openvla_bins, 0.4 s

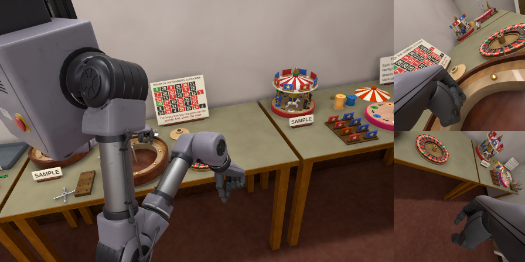R 96 206 829, 8 97 22, 55 -22 80, 10, tips 15 29 124, 22 64 126, 5 44 74, -11 40 66, -27 38 59. L -248 60 1400, 23 74 63, -75 55 -38, 0, tips 21 -44 80, 20 -48 125, 5 -43 74, -11 -40 67, -27 -38 59. Base. Camera 879, -10 -82 -57

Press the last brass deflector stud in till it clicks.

128 128 128 128 128 128 26 128 128 128 128 128 128 128 128 128 128 128 128 128 128 128 129 110 122 128 128 128 0 128 128 128 128 129 128 128 128 128 128 128 128 128 128 128 128 128 128
